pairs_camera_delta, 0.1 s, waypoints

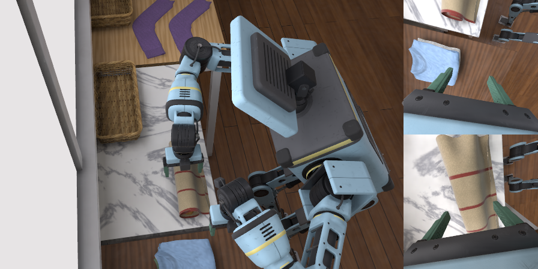R -62 122 1527, -4 57 82, 99 -12 12, 99. L 75 272 1312, -4 58 81, 99 -11 13, 80. Base. Camera 1389, 4 -57 -82

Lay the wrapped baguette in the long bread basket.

R: position x=-2 y=+25 z=+36 rotation rx=-0.2 ry=+0.1 rz=+0.6 | L: position x=+0 y=+0 z=+0 rotation rx=+0.2 ry=+0.4 rz=-0.3 | base forward=+0 left=+0 turn_left=+0.0
